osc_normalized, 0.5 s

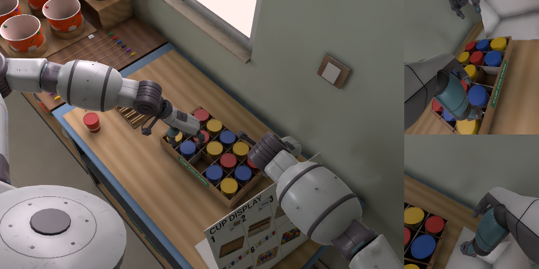R 703 -264 181, -1 0 -100, 92 -40 -1, 47, tips 21 11 153, 22 104 154, 9 54 93. L 673 53 105, 0 0 -100, -48 88 0, 43, tips 22 -14 153, 22 -101 154, 9 -54 85. Camera 112 -285 1169, 49 24 -84, 48 -88 2

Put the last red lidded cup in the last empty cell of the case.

[0.000, 0.000, 0.000, 0.000, 0.000, 0.000, 0.20, 0.000, 0.000, 0.000, 0.000, 0.000, 0.000, 0.000, 0.000, 0.000, -0.126, 0.720, 0.075, 0.001, -0.003, -0.020, 0.20, 0.000, 0.000, 0.000, 0.000, 0.000, 0.000, 0.000, 0.002, 0.029]
